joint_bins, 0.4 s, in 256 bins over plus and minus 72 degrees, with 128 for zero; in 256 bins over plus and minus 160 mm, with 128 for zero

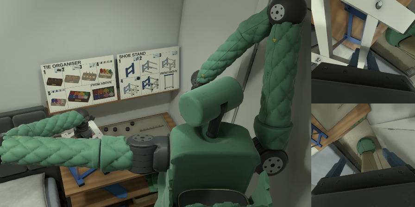R joints 166 -1 -147 139 -14 29 -135, 444 -15 581, 0 0 -100, 0 -100 0, 110. L joints 66 92 -91 123 76 -69 -12, 500 562 282, 0 0 -100, -72 -69 0, 23. Torso joints 934. Base. Camera -689 285 1579, 77 -7 -64, -3 -100 7

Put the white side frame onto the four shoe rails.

128 128 128 128 128 128 128 255 127 130 128 127 129 129 125 1 128 128 128 128
